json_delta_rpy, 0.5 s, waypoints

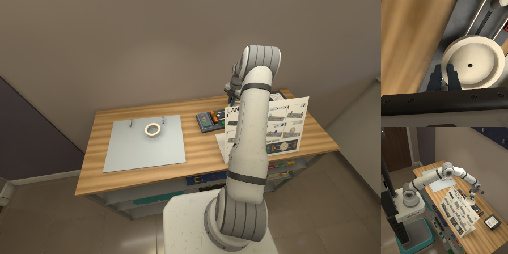R 673 -218 93, -1 0 -100, -81 -59 0, 11. Base. Head -9 52. Camera -1 138 763, 61 -9 -78, -15 -99 0

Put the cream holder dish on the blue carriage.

{"arm": {"position": {"x": 0.2, "y": 0.0, "z": -11.9}, "rotation": {"roll": -0.1, "pitch": -0.5, "yaw": 0.5}, "grip": 0.00}, "base": {"forward": 0.2, "left": 0.0, "turn_left": 0.0}, "head": {"pan": -0.2, "tilt": -0.1}}
